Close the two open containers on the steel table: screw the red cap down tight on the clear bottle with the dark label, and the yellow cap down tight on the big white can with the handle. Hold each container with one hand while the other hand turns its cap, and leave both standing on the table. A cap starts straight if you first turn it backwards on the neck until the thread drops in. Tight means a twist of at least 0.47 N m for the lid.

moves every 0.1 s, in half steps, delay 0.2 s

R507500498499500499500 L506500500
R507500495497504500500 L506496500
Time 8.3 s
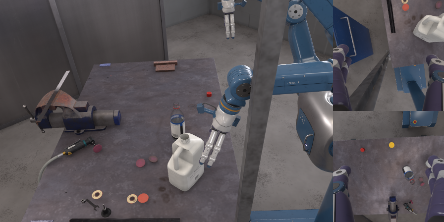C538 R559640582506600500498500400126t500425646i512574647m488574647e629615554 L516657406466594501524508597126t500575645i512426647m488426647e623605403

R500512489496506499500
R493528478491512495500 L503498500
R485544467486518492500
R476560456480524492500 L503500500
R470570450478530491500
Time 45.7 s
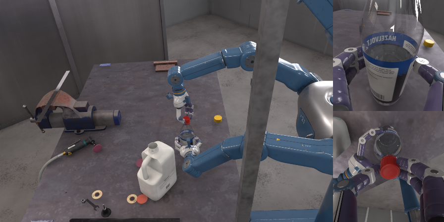C538 R501718512514599492560498580024t500479645i512520646m488521646e578640515 L502751512494521598600500506066t500543645i512460646m488458646e567685433

R516508501500526497500
R517506499500524497500
R516506501500518497500t500531485i500475490
R514506499500514497500
R514506499500512497500
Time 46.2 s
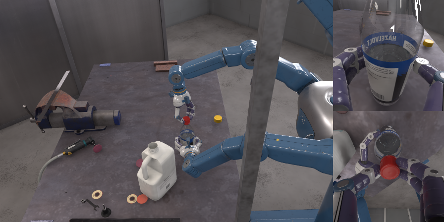C538 R501718513512599489574499567024t500479645i512519646m488522646e578639516 L502751512495521598600500505066t500543645i512460646m488458646e567685433

R514506499500510497500
R514506499500510497500
R513504498501512499500
R513504498501512499500
R513504498499510499500
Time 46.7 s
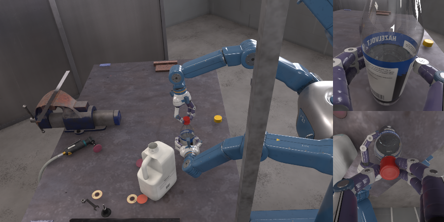C538 R501718513511599488579498561024t500479645i512519646m488522646e579638517 L502751512495521598600500505066t500543645i512460646m488458646e567685433

R513504501499510499500
R513504501500512497500i500478491
R511504500501512499500
R510504498500510500500
R510502498500510500500
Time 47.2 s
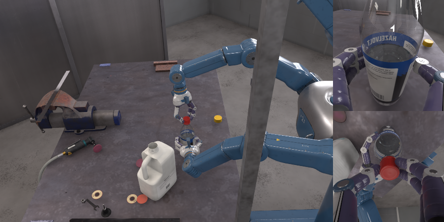C538 R502718513511599487583498556024t500479645i512518646m488522646e579638517 L502751512495521598600500505066t500543645i512460646m488459646e567685433

R508502500499512499500
R508502500499512499500
R508502500500512500500
R510502498500512500500
R508502500500512500500
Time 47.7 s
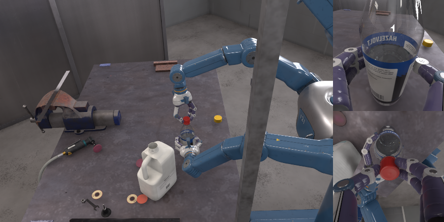C538 R502718513510599486587498550024t500479645i512518645m488522646e579637517 L502751512495521598600500505066t500543645i512460646m488459647e567685433

R507502501500512500500
R506502500500512500500
R506500500500512500500
R507500498500512500500
R506500500500512500500
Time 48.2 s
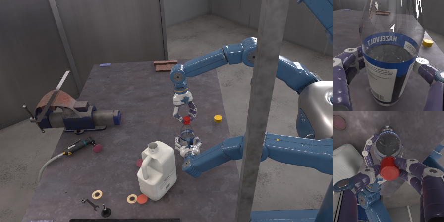C538 R502718513509599486590498543024t500479645i512518645m488522646e580637518 L502751512495521598600500505066t500543645i512460646m488459647e567685433

R506500500500512500500
hold
Rt500531484i500480492m500472487
hold
hold
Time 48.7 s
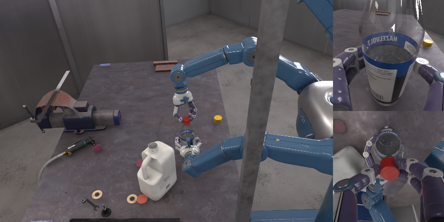C538 R502718513509599486592498539024t500479645i512518645m488522646e580637518 L502751512496521598600499505066t500543645i512460646m488459647e567685433

Lt500482498i500515498m500516498
Lt500499500i500500501m500500501
Lt500502500i500498500m500498500
Lt500504500i500496500m500496500
Lt500510500i500489499m500490499
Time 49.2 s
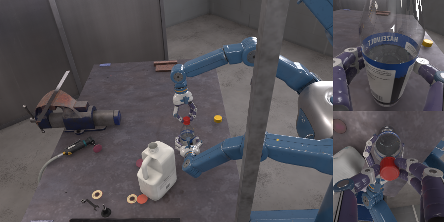C538 R502718513509599485592498538024t500479645i512518646m488522646e580637518 L502751512495521598600499505069t500544645i512459647m488457647e567685433

Lt500519500i500479499m500483500
Lt500514500i500484499m500486499
Rt500526488i500484494m500475490 Lt500507500i500491500m500492500
Rt500522491i500487496m500478492 Li500499500
hold
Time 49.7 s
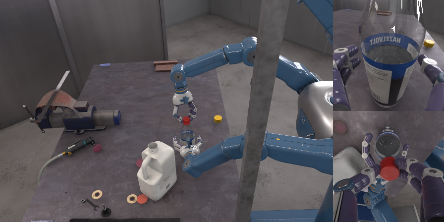C538 R501718513508599485593498537024t500479645i512518646m488522646e580637518 L502751512494521598600500507103t500561645i512440646m488441647e567684433

hold
hold
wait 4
L515496495
L515494489
L513492477
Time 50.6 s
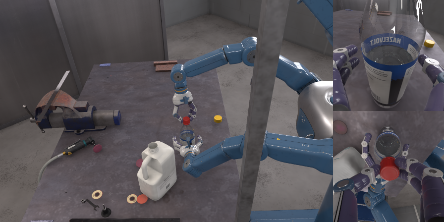C538 R501718513508599485593498537024t500479645i512518646m488522646e580637518 L502751512494521598600500507102t500560645i512441647m488441647e567684433

L514490461
R509496502 L515488448500500500500
R509492508 L516488439
R508488521500502500500t500524490i500486495m500477491 L514488437
R508486535500504500500t500527487i500483493m500475489 L512486443
